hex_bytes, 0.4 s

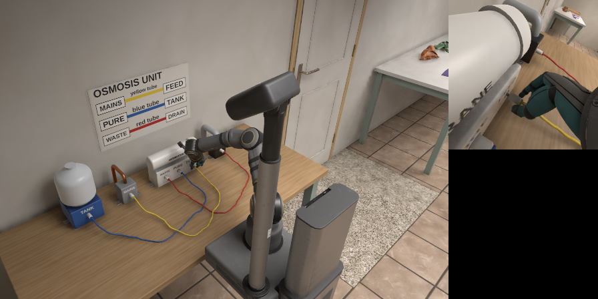R -127 1028 1356, -39 91 16, 73 19 65, 10, tips 12 23 104, 13 56 106, 5 36 58. Base. Camera 1074, 1 56 83, 100 -2 0

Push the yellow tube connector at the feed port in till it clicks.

7DC8027EF800800800DFA800800800800800800800803819800800800
